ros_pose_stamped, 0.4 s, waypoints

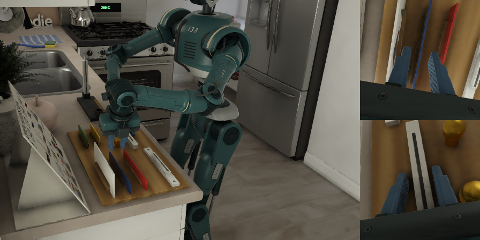R 425 160 27, 1 77 -64, 100 0 1, 34. L 546 411 122, -1 -35 -94, -100 2 1, 26. Base. Camera 880 1464 696, -42 -81 -40, -90 44 6
right_pose: {position: {x: 0.4253, y: 0.1601, z: 0.0268}, orientation: {x: -0.641, y: -0.641, z: -0.302, w: 0.295}}
right_gripper: {position: 0.0343}
left_pose: {position: {x: 0.5458, y: 0.4113, z: 0.1220}, orientation: {x: 0.689, y: -0.703, z: 0.121, w: 0.129}}
left_gripper: {position: 0.0258}
base: {forward: 0.0000, left: 0.0000, turn_left: 0.000}

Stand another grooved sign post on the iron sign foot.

right_pose: {position: {x: 0.4262, y: 0.1602, z: 0.0268}, orientation: {x: -0.641, y: -0.641, z: -0.302, w: 0.295}}
right_gripper: {position: 0.0003}
left_pose: {position: {x: 0.5458, y: 0.4114, z: 0.1220}, orientation: {x: 0.689, y: -0.703, z: 0.121, w: 0.129}}
